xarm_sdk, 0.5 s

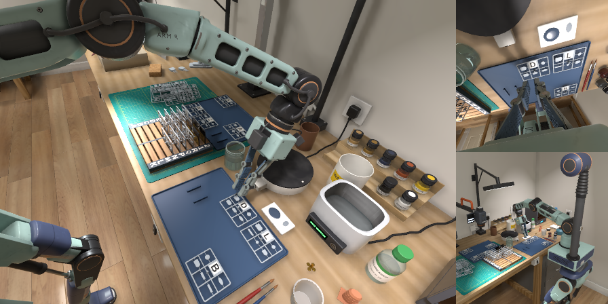R 584 -142 871, -41 -1 -91, 2 -100 0, 14. Base. Camera 335 -426 1338, 42 60 -68, 85 -52 6
arm.set_servo_cartesian([583.8, -141.9, 870.9, 179.8, 24.4, 1.0])
arm.set_gripper_position(86)
base.move(0.0, 0.0, 0.0)

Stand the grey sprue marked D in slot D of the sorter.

arm.set_servo_cartesian([587.6, -155.1, 856.1, 179.6, 26.6, 1.2])
